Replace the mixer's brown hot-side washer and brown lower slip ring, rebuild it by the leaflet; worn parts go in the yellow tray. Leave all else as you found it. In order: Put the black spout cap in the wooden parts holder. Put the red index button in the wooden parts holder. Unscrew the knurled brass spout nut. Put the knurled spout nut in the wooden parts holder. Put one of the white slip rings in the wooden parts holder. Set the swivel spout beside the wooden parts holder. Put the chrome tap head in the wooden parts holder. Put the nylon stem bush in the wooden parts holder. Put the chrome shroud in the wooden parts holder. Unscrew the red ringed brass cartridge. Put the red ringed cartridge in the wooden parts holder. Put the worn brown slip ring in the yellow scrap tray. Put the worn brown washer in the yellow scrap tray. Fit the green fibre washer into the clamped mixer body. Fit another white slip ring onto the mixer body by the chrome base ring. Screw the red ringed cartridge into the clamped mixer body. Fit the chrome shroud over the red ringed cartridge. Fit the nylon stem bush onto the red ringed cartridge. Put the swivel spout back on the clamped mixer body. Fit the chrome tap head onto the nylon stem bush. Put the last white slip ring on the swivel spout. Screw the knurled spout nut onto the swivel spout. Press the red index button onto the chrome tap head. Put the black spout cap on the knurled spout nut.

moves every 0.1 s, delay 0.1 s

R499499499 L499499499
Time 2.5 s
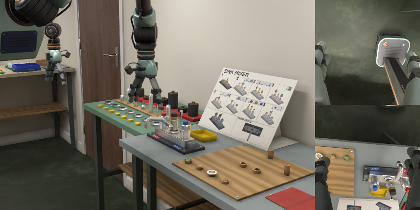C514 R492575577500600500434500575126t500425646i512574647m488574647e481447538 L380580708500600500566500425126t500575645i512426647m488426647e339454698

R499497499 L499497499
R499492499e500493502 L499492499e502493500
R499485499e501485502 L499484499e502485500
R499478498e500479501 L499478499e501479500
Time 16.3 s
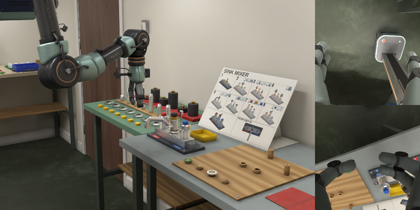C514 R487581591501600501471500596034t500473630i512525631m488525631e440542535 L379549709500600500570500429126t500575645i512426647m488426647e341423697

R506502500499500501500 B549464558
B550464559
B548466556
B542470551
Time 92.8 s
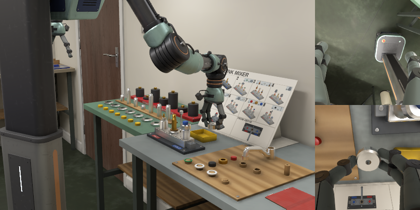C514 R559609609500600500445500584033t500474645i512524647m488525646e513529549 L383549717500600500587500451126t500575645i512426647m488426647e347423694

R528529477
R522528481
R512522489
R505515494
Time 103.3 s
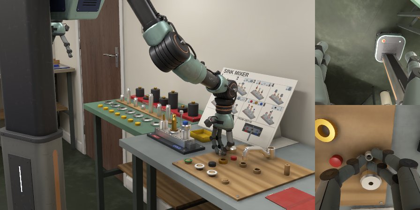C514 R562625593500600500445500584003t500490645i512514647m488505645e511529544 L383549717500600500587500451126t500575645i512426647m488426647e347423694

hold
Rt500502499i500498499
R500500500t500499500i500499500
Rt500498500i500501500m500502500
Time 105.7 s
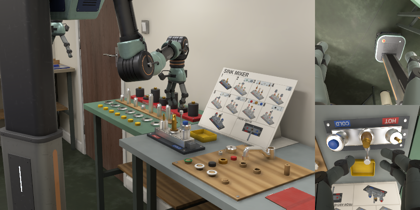C514 R517590639500600500445500584043t500469646i512530647m488529647e479543569 L383549717500600500587500451126t500575645i512426647m488426647e347423694

R472515528
R481525518
R490532510
R496535503
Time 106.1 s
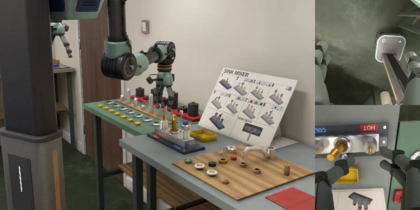C514 R508600648500600500445500584043t500469646i512530647m488529647e469543579 L382549717500600500587500451126t500575645i512426647m488426647e347423694

R500533499
R501527498
R501518499
R500509499
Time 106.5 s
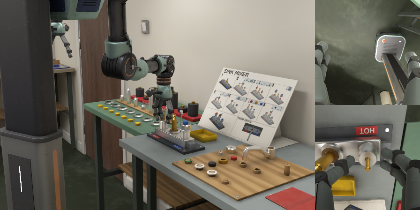C514 R508612648500600500445500584043t500469646i512530647m488529647e470543579 L383549717500600500587500451126t500575645i512426647m488426647e347423694

hold
hold
hold
hold
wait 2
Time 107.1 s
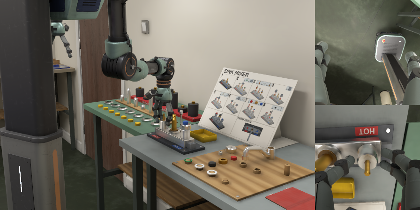C514 R508613648500600500445500584043t500469646i512530647m488529647e470543579 L383549717500600500587500451126t500575645i512426647m488426647e347423694

R501499498
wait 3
R500500499t500505500i500494500m500495500
R500501499
Rt500505500m500495500
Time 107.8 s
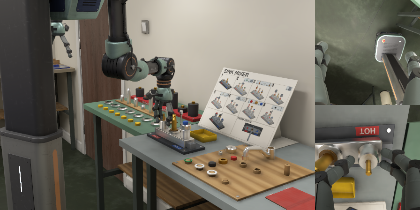C514 R508613648500600500445500584038t500472646i512527647m488527647e470543579 L383549717500600500587500451126t500575645i512426647m488426647e347423694

Rt500505500i500494500m500495500
Rt500505500i500494500m500495500
Rt500501500i500494500m500495500
Rt500504499i500497499m500498499
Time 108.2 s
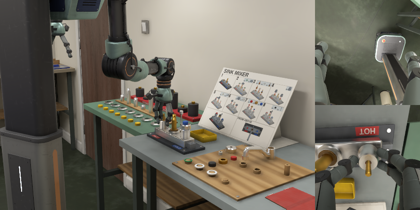C514 R508613648500600500445500584030t500475646i512522647m488522647e470543579 L383549717500600500587500451126t500575645i512426647m488426647e347423694

Rt500509497i500495498m500495498
Rt500515495i500492497m500492497
R500498499i500491496m500491497
R500494499i500489496m500490497
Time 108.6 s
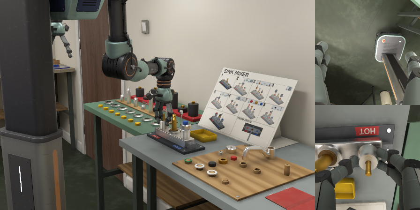C514 R508613648500600500445500584028t500477645i512522647m488522646e470543579 L383549717500600500587500451126t500575645i512426647m488426647e347423694

R500489499i500489497
R500482498
R500476499
R500474499
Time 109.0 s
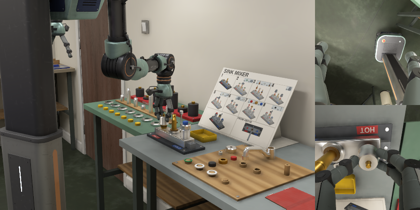C514 R508606648500600500445500584027t500477645i512522647m488522646e469543578 L383549717500600500587500451126t500575645i512426647m488426647e347423694

R500474499
R500475499
R501476498
R505479492
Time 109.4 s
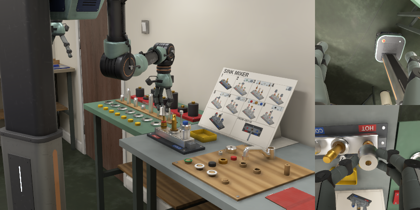C514 R508595648500600500445500584027t500477645i512522647m488522646e469543579 L383549717500600500587500451126t500575645i512426647m488426647e347423694

R510484484
R519486471
R527487460
R531491454
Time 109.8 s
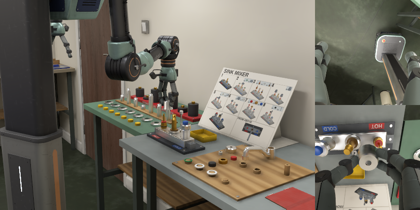C514 R516589637500600500445500584027t500477645i512522647m488522646e478544568 L382549717500600500587500451126t500575645i512426647m488426647e347423694

R532495453
R532502452
R531508453
R530516454
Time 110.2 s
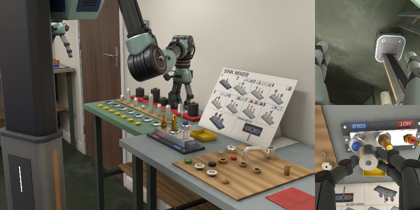C514 R529590617500600500445500584027t500477645i512522647m488522646e499534544 L383549717500600500587500451126t500575645i512426647m488426647e347423694

R528522457
R527527459
R526531461
R525534463
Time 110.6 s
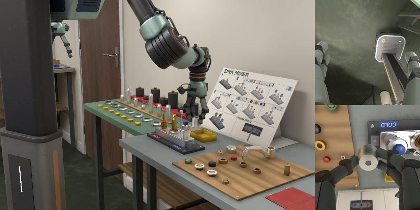C514 R541601601500600500445500584027t500477645i512522647m488522646e510522530 L383549717500600500587500451126t500575645i512426647m488426647e347423694

R523536464
R519535470
R515533476
R508526486
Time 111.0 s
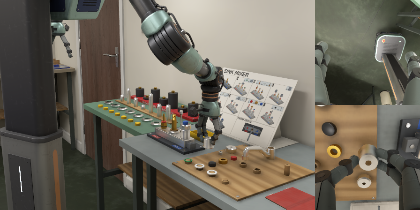C514 R550617588500600500445500584027t500477645i512522647m488522646e510522529 L383549717500600500587500451126t500575645i512426647m488426647e347423694

R503518493
R500509498
hold
hold
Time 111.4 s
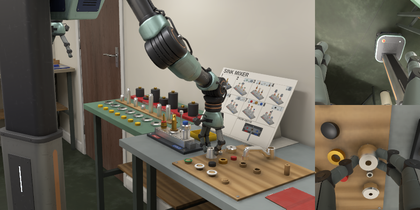C514 R551622586500600500445500584027t500477645i512522647m488522646e508524532 L383549717500600500587500451126t500575645i512426647m488426647e348423694

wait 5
R499499500t500507498i500495499m500495499
Rt500499500i500499500m500499500
Rt500498500i500501500m500501500
R499497499t500498500i500503500m500503500
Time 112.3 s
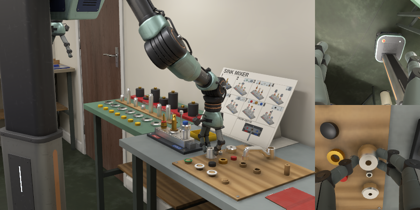C514 R551622586500600500445500584030t500475646i512522647m488523647e508524532 L383549717500600500587500451126t500575645i512426647m488426647e348423694

R499490499t500497500i500504500m500504500
R499482499500501500500t500496500i500505500m500505500
R498476501500506500500
R496473502500512500500
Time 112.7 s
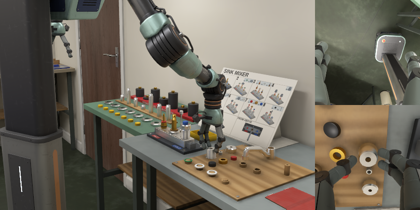C514 R551617586500600500446500584038t500472646i512527647m488527647e511520528 L383549717500600500587500451126t500575645i512426647m488426647e348423694

R493474506500516500500
R489476509500518500500
R486479513500518500500
R485482515500518500500
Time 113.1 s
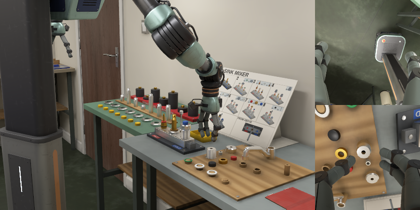C514 R547607590501600500468500595041t500471646i512528647m488529647e514516525 L383549717500600500587500451126t500575645i512426647m488426647e348423694

R484484517500519501500
R482486517501519501500
R482489517501518500500
R482490517500518500500
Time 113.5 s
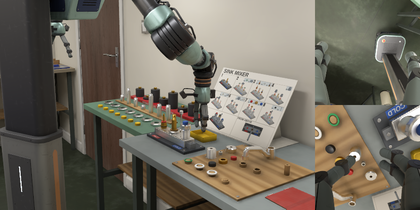C514 R541600597500600500494500600041t500471646i512528647m488529647e511519526 L383549717500600500587500451126t500575645i512426647m488426647e348423694

R481490519500518500500
R481491519500518500500
R480492519500519500500
R480493519500519500500
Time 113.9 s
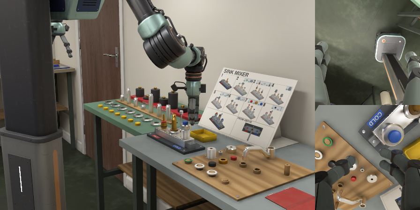C514 R533597605500600500521500598041t500471646i512528647m488529647e504527532 L383549717500600500587500451126t500575645i512426647m488426647e348423694

R481494519500518500500
R481494520500518500500
R481494520500518500500
R482495520500518500500
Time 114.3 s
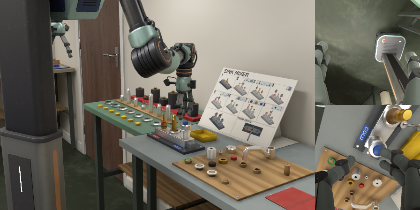C514 R525594614500600500547500589041t500471646i512528647m488529647e494535541 L383549717500600500587500451126t500575645i512426647m488426647e348423694

R483496521500519500500
R483497521500518500500
R484498521500518500500
R485499522500518500500
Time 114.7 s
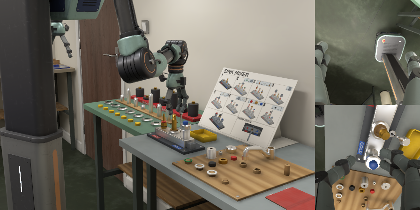C514 R517593623500600500568500573041t500471646i512528647m488529647e482541552 L383549717500600500587500451126t500575645i512426647m488426647e348423694

R486500523500518500500
R487502524501518500500
R489504524500519500500
R491507524500519500500
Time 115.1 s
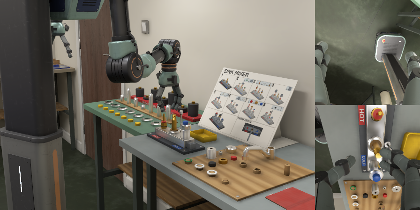C514 R512594633500600500586500552041t500471646i512528647m488529647e473544565 L383549717500600500587500451126t500575645i512426647m488426647e347423694

R493509524500518500500
R495512523501518499500
R495514520501518499500
R495517518500518500500
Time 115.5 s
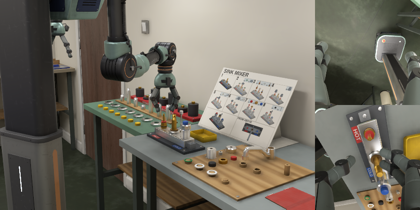C514 R509598644500600500596500527041t500471646i512528647m488529647e469544575 L383549717500600500587500451126t500575645i512426647m488426647e347423694

R497517512500515500500
R499515505501512500500
R500509501501507500500
hold
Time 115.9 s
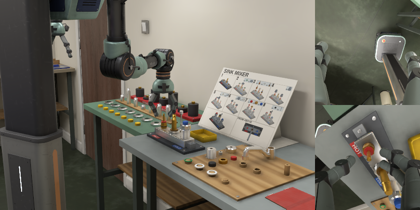C514 R507605648500600500600500506041t500471646i512528647m488529647e469543579 L383549717500600500587500451126t500575645i512426647m488426647e347423694

hold
hold
R500508499t500503500i500497500m500496500
R500516499t500504499i500496499m500497499
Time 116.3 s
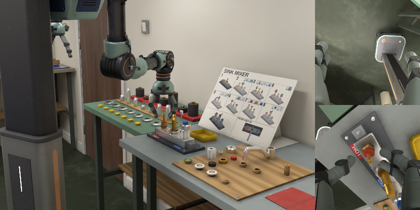C514 R507606648500600500600500506041t500471646i512528647m488529647e469543579 L383549717500600500587500451126t500575645i512426647m488426647e347423694

R500518499t500503500i500497500m500497500
R500514499t500504499i500496499m500497499
R500508499t500499500i500499500m500501500
Rt500499500m500500501
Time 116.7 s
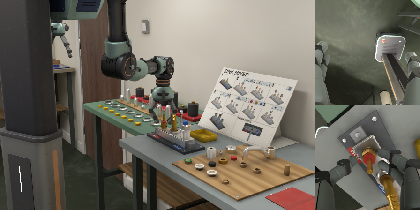C514 R507613648500600500600500506032t500475645i512524646m488525646e469543579 L383549717500600500587500451126t500575645i512426647m488426647e347423694

Ri500501500
hold
R501499498t500503500i500496500m500495499
Rt500504500i500495500m500494499
R501500498t500504500i500495500m500494499
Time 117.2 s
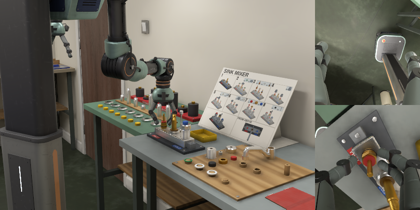C514 R507613648500600500600500506031t500475645i512523647m488523647e470543579 L383549717500600500587500451126t500575645i512426647m488426647e347423694

Rt500504500i500495500m500495500
Rt500504500i500495500m500496500
Rt500504500i500501500m500496500
R500500499t500504500i500501500m500501500
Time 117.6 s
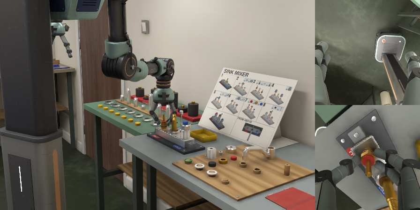C514 R508613648500600500600500506021t500480645i512518647m488518647e470543579 L383549717500600500587500451126t500575645i512426647m488426647e347423694

Rt500504501m500501500
Rt500513495i500486496m500488496
Rt500527485i500474489m500475489
Rt500532479i500470485m500471486
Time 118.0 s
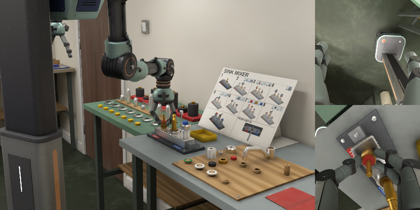C514 R508614648500600500600500506015t500484645i512517646m488516646e470543579 L383549717500600500587500451126t500575645i512426647m488426647e347423694

Rt500527485i500475489m500478490
Rt500525486i500477490m500479491
R500498499500499500500
R500498499500494500500
R500498499500475500500
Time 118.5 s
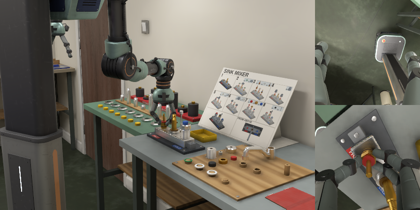C514 R508614648500600500600500507014t500484644i512516646m488515646e470543579 L383549717500600500587500451126t500575645i512426647m488426647e347423694

R501498499500456500500t500527484i500476489m500478490
R501498499500445500500
R500498499500443501500
R500498499500443501500t500531481i500473487m500475488
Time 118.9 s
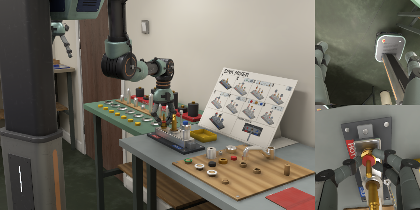C514 R508614648501600500576500565014t500484644i512516646m488515646e470543579 L383549717500600500587500451126t500575645i512426647m488426647e347423694

R500498500500444501500t500529483i500475488m500477489
R500498500500444500500m500476489
R500498500500443500500t500532479i500472486m500474487
R500498500500444500500t500536476i500469484m500471485
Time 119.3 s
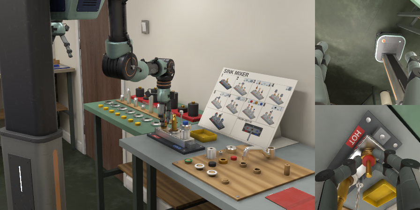C514 R508614648500600500504500600014t500484644i512516646m488515646e470543579 L383549717500600500587500451126t500575645i512426647m488426647e347423694

R499498500500444500500
R499498500500444500500
R499498500500444500500i500470484
R499498499499442500500
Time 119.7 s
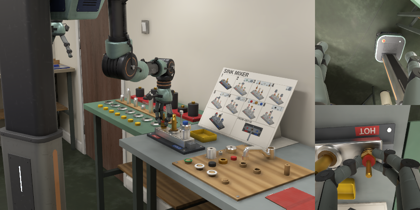C514 R508614648500600501430500571014t500484644i512516646m488515645e470543579 L383549717500600500587500451126t500575645i512426647m488426647e347423694

R499498499499443500500
R499498499500444500500
R499498499500448500500
R499498498500466500500
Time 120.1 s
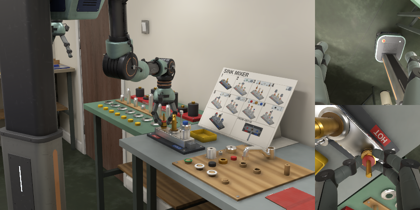C514 R508613648500600501400500496014t500484644i512516646m488515645e471543579 L383549717500600500587500451126t500575645i512426647m488426647e347423694

hold
hold
hold
R499498498500501499500t500520490i500484493m500484493
R499498498500503499500t500501500i500499500m500499500
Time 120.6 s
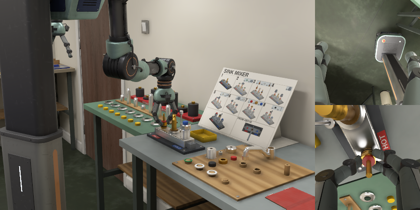C514 R508613649500600500403500477014t500484644i512516646m488515646e470543579 L383549717500600500587500451126t500575645i512426647m488426647e347423694

R499498498500503500500t500499500i500501500m500501500
R500498498500503500500t500498500i500502500m500503500
R500499498500505500500t500498499i500503500m500504500
R500499497500506500500t500496500i500505500m500506500
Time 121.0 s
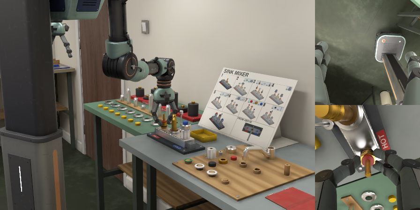C514 R508613648500600500402500481020t500481645i512518646m488517646e470543579 L383549717500600500587500451126t500575645i512426647m488426647e347423694

R501499491t500495500i500505500m500506500
R501499486
R492499488
R484499496
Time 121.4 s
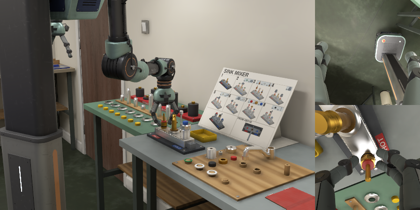C514 R508613645500600500401500485030t500476645i512523646m488523646e469544575 L383549717500600500587500451126t500575645i512426647m488426647e347423694

R485500511t500500501m500500501
R493499523
R502499528
R511500521t500510498
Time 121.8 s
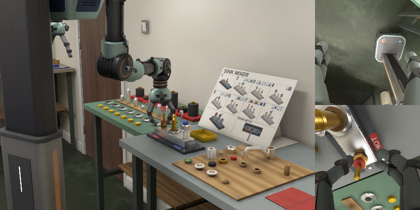C514 R505613650500600500401500486038t500469647i512524646m488524647e467543582 L383549716500600500587500451126t500575645i512426647m488426647e348423694

R519499508t500508498
R522498494t500502499
R517498479t500499500
R511499468
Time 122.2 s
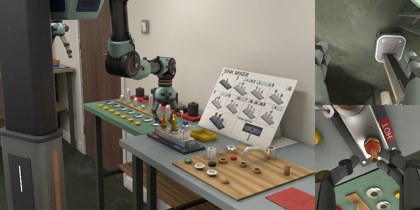C514 R511613653499600500401499486033t500477645i512531648m488524647e474543582 L382550718500600499587500451126t500575645i512426647m488426647e347423694

R499500468i500489499
R489501476i500490499
R481500492i500497500m500492498
R478499506m500497499
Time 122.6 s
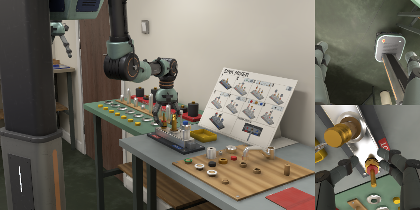C514 R509613642500600500401500485030t500476645i512522647m488525647e469544574 L383549717500600500587500451126t500575645i512426647m488426647e347423694

R483499518i500502500
R492499525
R502499528
R511500521t500509499
